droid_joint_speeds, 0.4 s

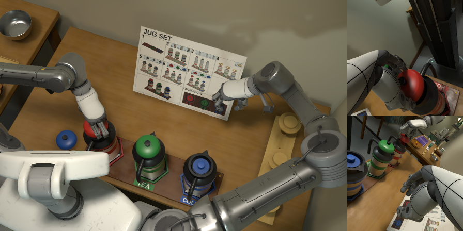R joints 89 62 -114 85 -26 52 78, 595 -202 307, 0 0 -100, -25 97 0, 35, tips 14 25 134, 26 76 135, 7 76 135, -11 44 71. L joints 37 69 -46 141 101 -70 -50, 361 189 273, -1 1 -100, 51 86 0, 73, tips 11 -7 134, 26 -95 135, 7 -96 135, -11 -47 60. Torso joints 856. Base. Camera -18 -285 1528, 38 18 -91, 42 -91 0

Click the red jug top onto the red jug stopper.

[0.00, 0.00, 0.00, 0.00, 0.00, 0.00, 0.00, 0.67, 0.000, 0.000, 0.000, 0.000, 0.000, 0.000, 0.000, 0.000, 0.000, 0.000, 0.000, 0.000, -0.05, -0.06, -0.07, -0.05, -0.11, 0.01, -0.03, 0.44, 0.000, 0.000, 0.000, 0.000, 0.000, 0.000, 0.000, 0.000, 0.000, 0.000, 0.000, 0.000, 0.000, 0.000, 0.000, 0.000]
